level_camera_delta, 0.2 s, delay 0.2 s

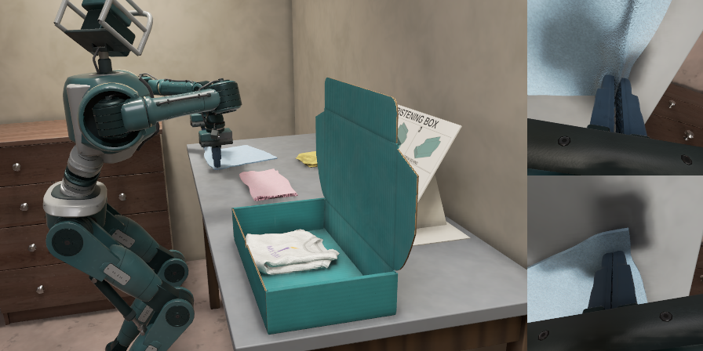R -187 480 1748, -3 100 8, -96 0 -30, 0. L -239 450 1938, 0 100 1, -95 0 -31, 4. Base. Camera 497, -1 29 96, 100 4 0

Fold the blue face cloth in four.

R486502470498509500504 L502503482500510500496 B500500500
